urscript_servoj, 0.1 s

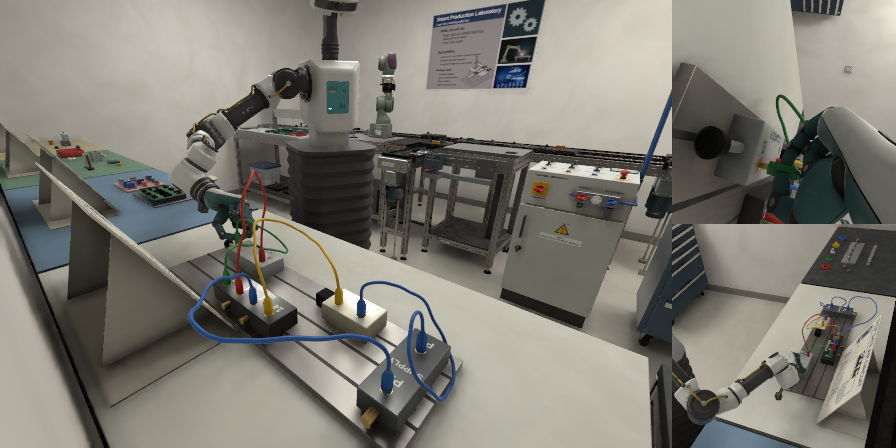R joints -1 59 93 108 -44 -125, 501 -427 70, 82 -5 -57, 7 100 0, 2, tips 18 35 106, 18 58 109, 7 45 63, -10 43 55, -22 42 50. Torso joints 434. Base. Camera 1204 -455 385, -86 34 -38, 36 93 0
servoj([-0.0164, 1.0300, 1.6227, 1.8767, -0.7761, -2.1798])
rq_move(250)
set_thumb([0.018, 0.035, 0.106])
set_index([0.018, 0.058, 0.109])
set_middle([0.007, 0.045, 0.063])
set_ring([-0.010, 0.043, 0.055])
set_little([-0.022, 0.042, 0.050])
set_torso([0.434])
set_base([0.000, 0.000, 0.0000])

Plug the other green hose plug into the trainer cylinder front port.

servoj([-0.0133, 1.0238, 1.6061, 1.8952, -0.7895, -2.1886])
rq_move(254)
set_thumb([0.020, 0.056, 0.093])
set_index([0.023, 0.036, 0.093])
set_little([-0.021, 0.041, 0.050])
set_base([0.000, 0.000, -0.0001])
